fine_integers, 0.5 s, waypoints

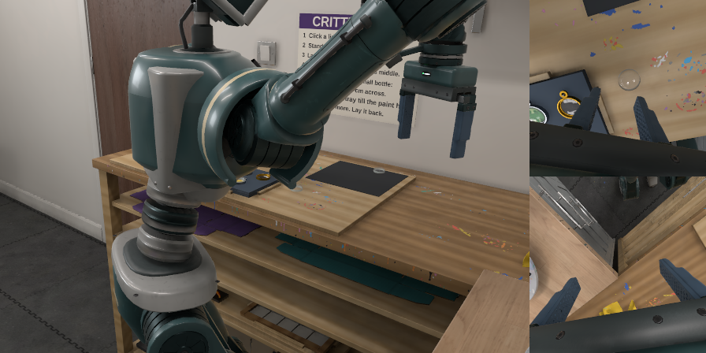R 325 -261 302, 0 0 -100, 0 100 0, 110. L 368 293 68, -1 0 -100, 1 -100 0, 47. Base. Camera -229 -824 500, 40 85 -34, 91 -42 2
32476,-26084,30195,5,31408,0,11000,36816,29332,6769,-31367,-159,114,4729,0,0,0

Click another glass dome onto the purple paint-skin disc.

32456,-26072,30197,5,31411,12,11000,38495,27843,4611,-31430,414,50,4729,-9,12,1
